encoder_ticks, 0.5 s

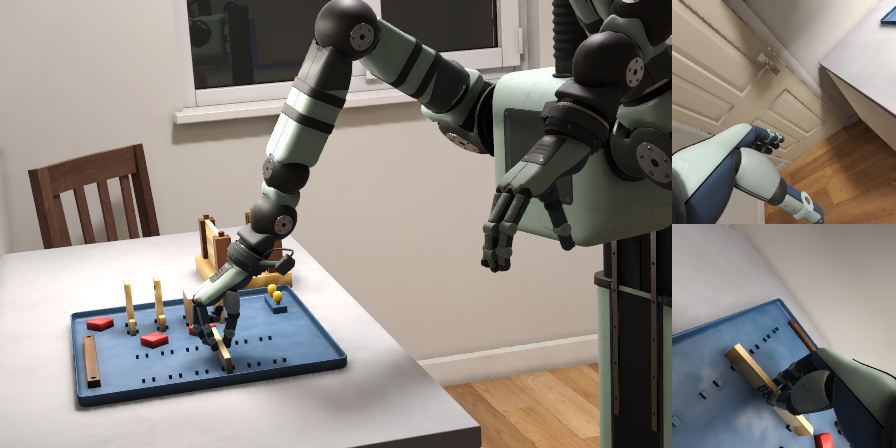R joints 128 -8 -11 112 -2 20 19, 529 -257 30, 1 0 -100, 96 -27 1, 4, tips 12 30 105, 17 47 107, 2 47 106, -8 34 56. L joints 156 -13 -59 121 -56 -12 -14, 437 353 266, 0 0 -100, -100 0 0, 81, tips 13 10 103, 18 -89 104, 3 -89 105, -11 -90 102. Torso joints 684. Base. Camera 1144 1218 554, -48 -85 -22, -86 50 -7
3503,1959,1917,3327,2020,2273,2269,4,12,30,105,17,47,107,2,47,106,-8,34,56,3817,1899,1377,3422,1412,1907,1892,81,13,10,103,18,-89,104,3,-89,105,-11,-90,102,684,0,0,2048

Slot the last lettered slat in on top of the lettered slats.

3605,1999,1870,3348,1970,2197,2192,0,11,43,99,19,53,107,4,40,102,-8,34,55,3818,1898,1378,3422,1412,1907,1893,81,13,10,103,18,-89,104,3,-89,105,-11,-90,102,684,0,0,2048
